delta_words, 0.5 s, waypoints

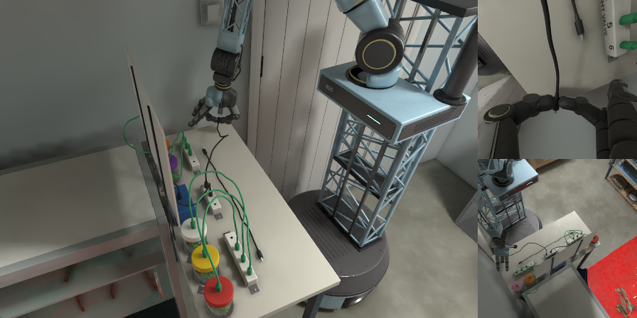R -71 760 1066, -13 98 15, -99 -13 4, 5, tips 0 -16 157, 30 102 174, 0 12 160, -30 98 175. Camera 1678, 1 67 74, 100 -1 0

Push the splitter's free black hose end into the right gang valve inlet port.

R left 7 up 22 near 77 tipnear 2 cw 31 tipleft 7 close 5t500515490i500506496m500476483r500498501
